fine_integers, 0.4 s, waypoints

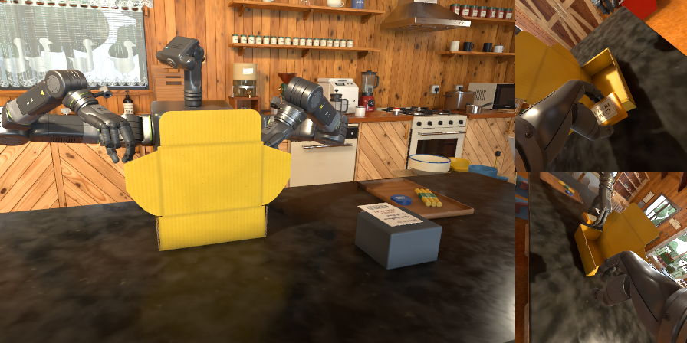R 413 -229 153, 11 13 -98, 63 76 17, 21, tips 15 29 125, 24 64 125, 6 65 125, -10 40 66, -21 39 59. L 544 93 114, 0 0 -100, -17 99 0, 51, tips 15 -12 125, 24 -78 125, 6 -78 126, -10 -42 56, -22 -42 51. Base. Camera 1322 -163 353, -92 29 -27, 30 95 1
41251,-22887,15277,10479,28876,2514,2057,1473,2895,12473,2394,6434,12515,617,6471,12522,-957,4010,6581,-2139,3920,5944,54410,9252,11390,2618,-31269,-1,5149,1493,-1150,12470,2360,-7796,12549,648,-7802,12558,-1049,-4212,5614,-2217,-4213,5089,0,0,0

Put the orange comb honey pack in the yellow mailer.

41233,-22955,15271,10480,28879,2530,2052,1492,2948,12413,2399,6388,12505,615,6428,12515,-960,4022,6559,-2128,3896,5949,56485,552,10761,138,-31377,29,3657,1531,-2357,12369,2363,-7174,12525,624,-7228,12451,-1070,-4232,5604,-2177,-4214,5072,16,-17,2
